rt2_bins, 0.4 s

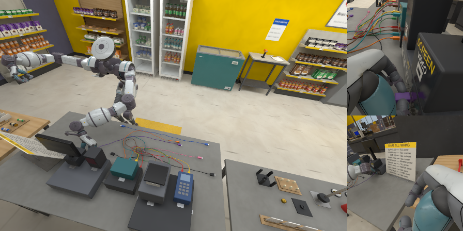R 563 -557 307, -21 73 -65, 96 27 0, 10, tips 24 36 133, 26 80 135, 9 54 92. L 1009 246 26, 61 8 -79, 13 -99 0, 3, tips 22 -41 133, 27 -72 136, 9 -56 79. Base. Camera 1447 922 1013, -74 -8 -67, -19 98 9

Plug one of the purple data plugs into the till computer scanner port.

0 128 128 128 128 128 128 233 128 128 128 128 128 128 128 128 128 128 128 131 128 128 128 239 129 132 128 128 124 128 128 128 128 128 128 128
